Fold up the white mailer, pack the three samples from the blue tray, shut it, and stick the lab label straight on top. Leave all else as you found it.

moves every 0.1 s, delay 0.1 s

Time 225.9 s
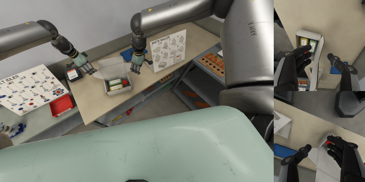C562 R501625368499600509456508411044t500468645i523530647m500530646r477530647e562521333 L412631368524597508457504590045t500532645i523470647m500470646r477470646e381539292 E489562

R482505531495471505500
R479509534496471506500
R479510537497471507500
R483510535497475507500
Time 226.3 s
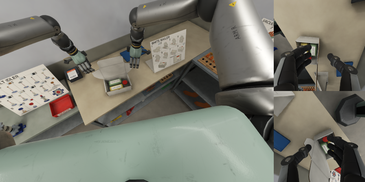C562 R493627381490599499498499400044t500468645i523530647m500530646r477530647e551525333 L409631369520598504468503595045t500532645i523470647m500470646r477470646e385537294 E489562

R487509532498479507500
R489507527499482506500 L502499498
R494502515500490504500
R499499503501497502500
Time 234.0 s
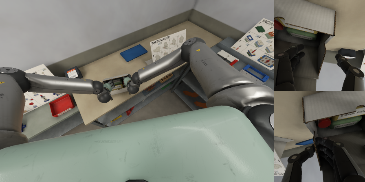C562 R480659368479562576402491480000t500486644i523498643m500501644r477505646e558565335 L434659350473562574409509459091t500557645i523449647m500449647r477435643e387566295 E489562

Lt500511500i500489500m500488500r500487499
Lt500510501i500489500m500489500r500488499
Lt500510500i500489500m500489500r500490499
Lt500506500i500494501m500490500r500490498
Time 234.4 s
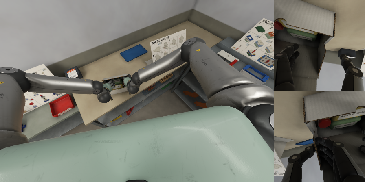C562 R480658368479562576402491480000t500486644i523498643m500501644r477505646e558565335 L434659350473562574409509459119t500571646i523434647m500434647r477421643e387566295 E489562

Lt500504499i500494500r500494498
Lr500497499
Rm500488493 Lr500501500
L501499499r500501501
L502498496r500503501
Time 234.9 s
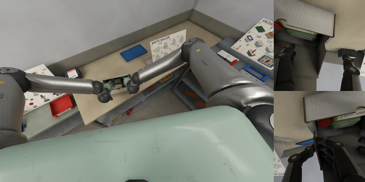C562 R480658368479562576402491480000t500486644i523498643m500501644r477505646e558565335 L434659350473562574409508459126t500576645i523426647m500426647r477418644e387566295 E489562

L505497488r500504501
L509495479r500504501
L513493470r500504501
L513491465499500501500r500504501e484553455
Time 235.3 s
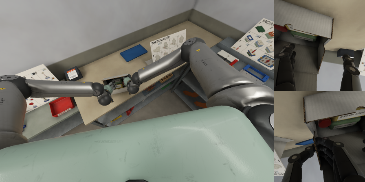C562 R480659367479562576402491480000t500486644i523498643m500501644r477505646e557565335 L437657342473562574409509459126t500576645i523426647m500426647r477423646e383578286 E489562

L500491472494505506500r500503501e481535457
L486490481489512511500e480514463
L478489489486518514500e479496474
L473490493484520515500e479482486
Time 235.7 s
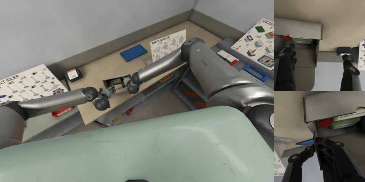C562 R480659368479562576402491480000t500486644i523498643m500501644r477505646e558565335 L433653333475569568404491474126t500576645i523426647m500426647r477426646e374587270 E489562

Rt500513495i500489493m500487493 L471489497484522515500e478464493
L473487500484523515500e479458498
L480482506484523514500e488466504
L487476514484524513500e496470510
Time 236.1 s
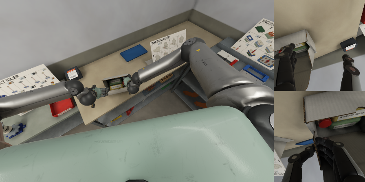C562 R480659368479562576402491480000t500486644i523498643m500501644r477505646e558565335 L422649333480578560405469508126t500576645i523426647m500426647r477426646e367575268 E489562

L493473520484525513500e500469517
L496470524485525512500e506460523
L498468526486526511500e507453523
L498469525486526510500e511452521
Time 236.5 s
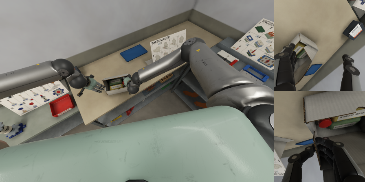C562 R480659367479562576402491480000t500486644i523498643m500501644r477505646e558565335 L418635343485588546426459554126t500576645i523426647m500426647r477426646e367555276 E489562

L497468525486527510500e513451519
L498469525487527508500e515462518
L506474524489524506500e519468519
L516481523491519504500e526474525
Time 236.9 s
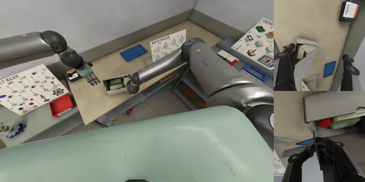C562 R480659367479562576402491480000t500486644i523498643m500501644r477505646e558566335 L417624353489593534455465582126t500576645i523426647m500426647r477426646e371540281 E489562

L530489521493511502500e533485531
L544497519495505500500e540487534
Rm500487492 L552504516497502500500e546491535
L553505514499500500500
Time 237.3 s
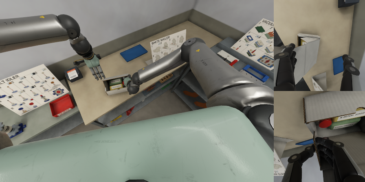C562 R481659367479562576402491480000t500485644i523498643m500501644r477504646e558565335 L432621361492596526469473591126t500576645i523426647m500426647r477426646e385531294 E489562

L554507512
L551509509
L532506504500500500500
hold
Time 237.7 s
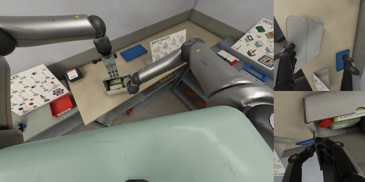C562 R480659367479562576402491480000t500486644i523498643m500501644r477505646e557565335 L453625366492597525469474591126t500576645i523426647m500426647r477426646e403532305 E489562

hold
L498499498
hold
hold
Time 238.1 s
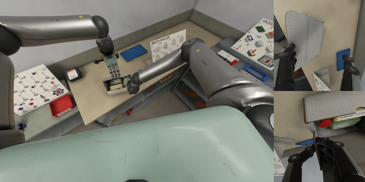C562 R481659367479562576402491480000t500485644i523498643m500501644r477505646e558565335 L454625367492597525469474591126t500576645i523426647m500426647r477426646e406533307 E489562

hold
L500499500
hold
Ri500488492m500486491
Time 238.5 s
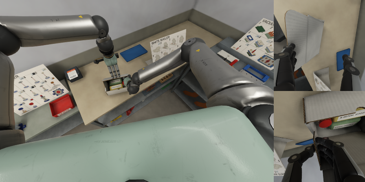C562 R480659367479562576402491480000t500485644i523498643m500501644r477505646e557565335 L454625367492597525469474591126t500576645i523426647m500426647r477426646e406533307 E489562

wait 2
Rt500507498i500494497m500493496r500498499
R501500499t500501500i500500501m500500501r500499500
Rt500499500i500501500m500501500r500501500
hold
Rt500499500i500501499m500500499r500501500
Rt500499500m500501500r500501500
Rt500495500i500506500m500505500r500506500
Rt500490500i500515502m500512500r500512500 L500499498
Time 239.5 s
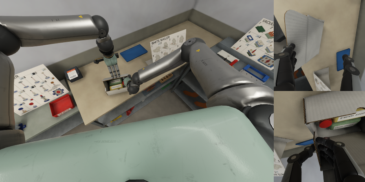C562 R481659367479562575402491480002t500483645i523500643m500503645r477506647e558565335 L454625367492597525469474591126t500576645i523426647m500426647r477426646e406532306 E489562

Rt500488500i500520503m500516501r500515500
Rt500487500i500520503m500518502r500516500
Rt500488500i500518502m500517502r500514500
Rt500488500i500515501m500516501r500513500 Li500499499
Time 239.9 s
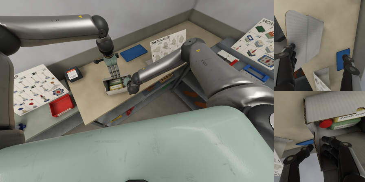C562 R481659367479562575402491480028t500472645i523518646m500518646r477521647e558565335 L454625367492597525469474591126t500576645i523427647m500426647r477426646e405532306 E489562

Rt500488500i500514500m500514500r500512500
Rt500487500i500513500m500513500r500513500
Rt500491500r500512500
Rt500495500r500510500 Lm500500499
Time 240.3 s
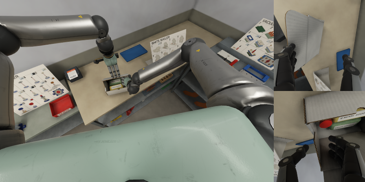C562 R481659367479562575402491480059t500459645i523536647m500536647r477535647e557565335 L454625367492597525469474591126t500576645i523427647m500426647r477426646e405532306 E489562

Rt500499500r500508500
Rt500501500
R500499498t500502500m500501500 Li500498500
Rr500502499
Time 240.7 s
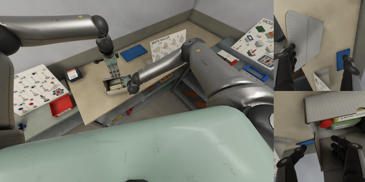C562 R481659367479562575402491480068t500455645i523540647m500540647r477544647e558565335 L454625367492597525469474591126t500576645i523427647m500426646r477426646e405532306 E489562

R501497493t500502500r500501499
R504495484r500499500 Li500498499
R508493473500502501500r500497500
R510491466499504501500r500496501
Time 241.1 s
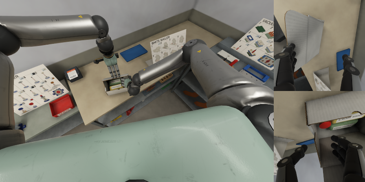C562 R482658362479562576402491480066t500457645i523540647m500541647r477545646e559567334 L454625367492597524469474591126t500576645i523426647m500426646r477426646e406532306 E489562

R519491474495502503500
R535493490487498508500e546462502
R544494506480494512500r500499500e560433499
R544496516475491513500e573448484
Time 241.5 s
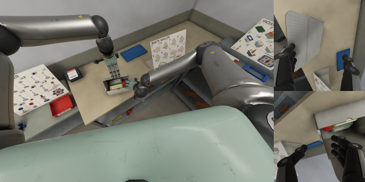C562 R493655355474570567403481482066t500457645i523541647m500541647r477541647e573567332 L454625367492597525469474591126t500576645i523426647m500426646r477426646e406532307 E489562

R533499521474488513500e567481473
R517507525473486510500e540503480
R503512527473485507500e506514495
R495514526475486505500e483515507
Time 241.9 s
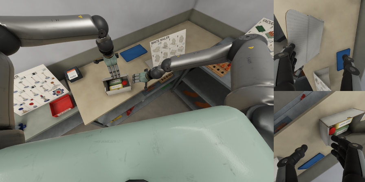C562 R503657363453583530412458479066t500457645i523541647m500541647r477541647e597556325 L454624367491597525469474591126t500576645i523426647m500426646r477426646e404533307 E489562

R491515525477486504500
R488516521480487503500
R483518512485491503500
R481521504490494502500
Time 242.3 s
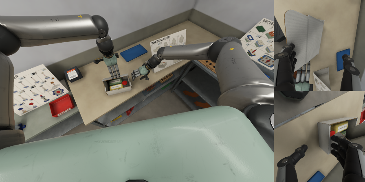C562 R499664372445583492419445478066t500457645i523541647m500541647r477541647e586561329 L454625367492597524469474591126t500576645i523425646m500426646r477426646e405532306 E489562

R488513499495497501500
R496503498499499500500
hold
Li500499500
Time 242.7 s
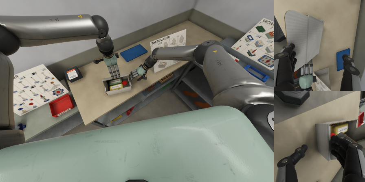C562 R495669373445582484421442479066t500457645i523541647m500541647r477541647e574566332 L454625367492597525469474591126t500576645i523426646m500426646r477426646e405532306 E489562

Li500499500
Li500499500
Li500500499
hold
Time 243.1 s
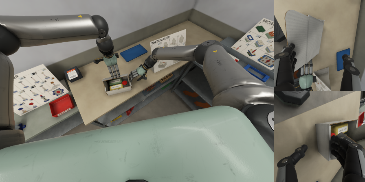C562 R495669373445582485421443479066t500457645i523541647m500541647r477541647e574566332 L454625367492597524469474591126t500576645i523426647m500426646r477426646e405532306 E489562

R499498499
R498498500
Li500499500
hold
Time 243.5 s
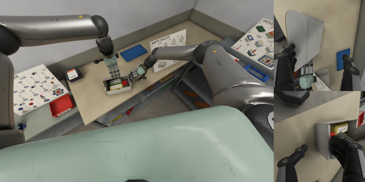C562 R495669373445582485421443479066t500457645i523541647m500541647r477541647e573566332 L454625367492597525469474591126t500576645i523426646m500426646r477426646e405532306 E489562

hold
R497505497 Li500499500
R495510497
R497512498 Li500499500
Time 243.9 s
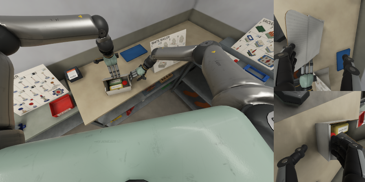C562 R494671373445582485421443479066t500457645i523541647m500541647r477541647e572568332 L454625367492597524469474591126t500576645i523426647m500426646r477426646e405532306 E489562

R501511499
R502511499 Li500499500
R503511499
R502510499500500499500
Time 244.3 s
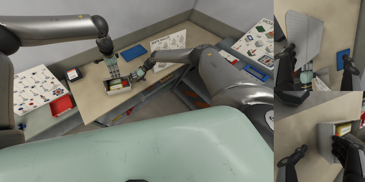C562 R494675374443581485422441478070t500457645i523545646m500545646r477545647e570571332 L454624367491597525469474591126t500576645i523427647m500426646r477426646e405532307 E489562

Rm500495500r500495500
Ri500494500r500493500
Ri500493500m500492500r500492500 Li500498499
Ri500492501r500491500 L499503498
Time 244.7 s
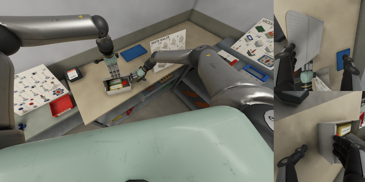C562 R494675374442580484423440478071t500457645i523546646m500546646r477546646e570571332 L454625367492597524469474591126t500576645i523426647m500426646r477426646e405533307 E489562

Ri500491501m500491501r500491500 L500515492500503500500
Ri500490501m500490501r500490500 L502528485500505500500
Ri500489500m500489500r500489500 L505534483500505499500
R501508498i500489500m500489500r500489500 L508535485
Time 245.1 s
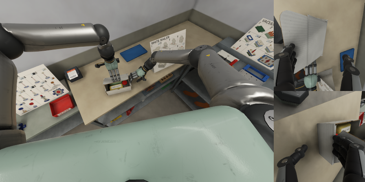C562 R494675374442580484423440478070t500457645i523545647m500545647r477544646e570571332 L455633363493597524473474593126t500576645i523425647m500426646r477426646e404536307 E489562

Ri500489500m500489500r500489500 L511536487501501500500e508519505
Ri500489500m500489500r500489500 L514536489502500501500
Ri500489500m500489500r500489500 L516535491504500501500
Ri500488500m500489500r500489500 L516536491505500500500
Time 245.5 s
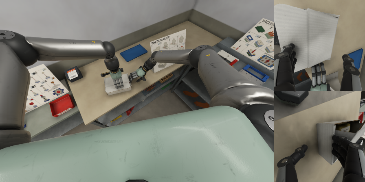C562 R494675374442580484423440478068t500457645i523543647m500543647r477543647e570571333 L460648358493596526475473593126t500576645i523425646m500426646r477426646e407544309 E489562

Rm500488500r500488500 L514535493505500501500
L513535494507500502500i500501500
Ri500488499r500488499 L510530499510500502500
Rm500488499 L505525502512500503500
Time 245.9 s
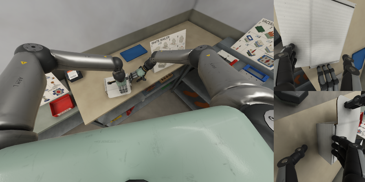C562 R494675374442580484424439478067t500457645i523542647m500542647r477542647e570571333 L466663355490593535476464590126t500576645i523426646m500426646r477426646e413555311 E489562

Ri500488499 L501514508510499502500
L499504509m500500501
L503496494500500499500e501495501
L509491477495500498500
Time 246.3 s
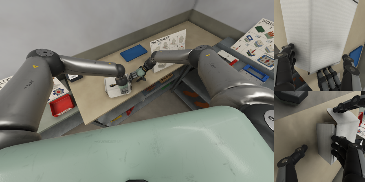C562 R493674375442580484424439478066t500457645i523541647m500541647r477541646e570571333 L468667356489590542477456587126t500576645i523425646m500424646r477424646e416559312 E489562

L510487476490500497500i500502501m500503501r500502501
L507484484485500496500
L504483491483500495500m500501500
L502483495483500495500m500499499
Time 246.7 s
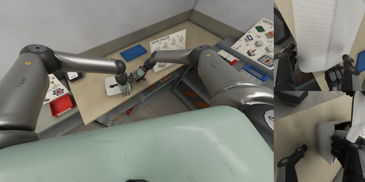C562 R493674374442579484424439478066t500457645i523541647m500541647r477541647e570571333 L471662348493596527475473593126t500576645i523426647m500427647r477426647e415557312 E489562

L501489498489500497500
hold
L500499500499500500500
L500500500
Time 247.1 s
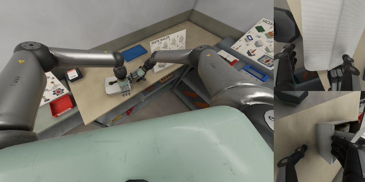C562 R493674374442579484424439478066t500457645i523541647m500541647r477541647e570571333 L471659347497599514475486596126t500576645i523426647m500426646r477426647e414554311 E489562

L500500500
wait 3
L499500501
L498501501
hold
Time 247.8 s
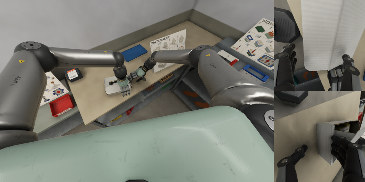C562 R493674374442580484424439478066t500457645i523541647m500541647r477541647e570571333 L471659347497599514475486596126t500576645i523426647m500426646r477426647e414554312 E489562

hold
hold
L498502510
Rr500490500 L496503520
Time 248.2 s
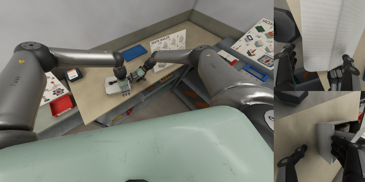C562 R493674374442580484424439478066t500457645i523541647m500541647r477541647e570571333 L471659349497599514475486596126t500576645i523426647m500426646r477426647e414554312 E489562

L495503523
L495502522
L494502523
L493503524m500501501
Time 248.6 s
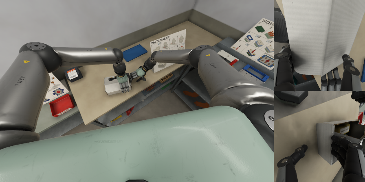C562 R493674375442580484424440478066t500457645i523541647m500541647r477541647e570571333 L469660358497599513475487596126t500576645i523424646m500424646r477424646e417555313 E489562

L493504525503499501500
L493504525506499502500m500503502r500504502
L494500522511500503500i500503502m500504502
L495497518514500504500i500503502
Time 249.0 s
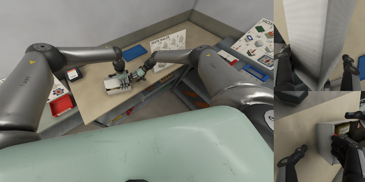C562 R493674374442580484424439478066t500457645i523541647m500541647r477541647e570571333 L466662366495598518475481595126t500576645i523425646m500424646r477424646e419556313 E489562

L497496510510499502500i500503501r500504501
L498499504504500501500i500503501m500503501
Rr500491499 L499500502
hold
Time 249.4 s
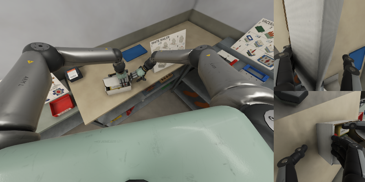C562 R493674374442580484424439478066t500457645i523541647m500541647r477541647e570571333 L465661370492595530476469592126t500576645i523427647m500427647r477428647e418555313 E489562

hold
Ri500488500 Lt500500498
Lt500502498
Lt500484506
Lt500478507
